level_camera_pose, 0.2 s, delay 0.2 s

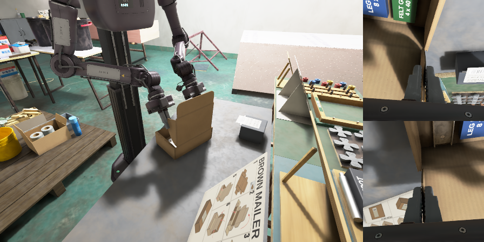R -55 452 633, 36 79 -49, 80 1 60, 4. L 104 449 769, 44 79 -43, 70 -1 71, 6. Base. Camera 605, 0 56 83, 100 0 0
R486613408536579451580501560004 L526612442544579457570499571006 B500500500

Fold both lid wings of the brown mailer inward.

R487613409536579451580501560000 L525612442543579457571499570000
